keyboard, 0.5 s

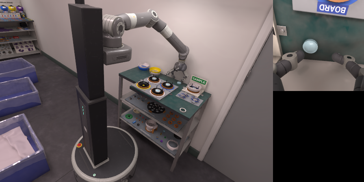R 459 630 1297, 8 99 11, -79 0 61, 62, tips 0 -44 170, 30 122 159, 0 41 170, -30 123 158. Base. Camera 674, 5 53 85, 100 -9 0

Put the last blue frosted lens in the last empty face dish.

> d14 r1 s13 k5 e3 j4 x14 thumb 0 3 -4 middle 0 -5 -5
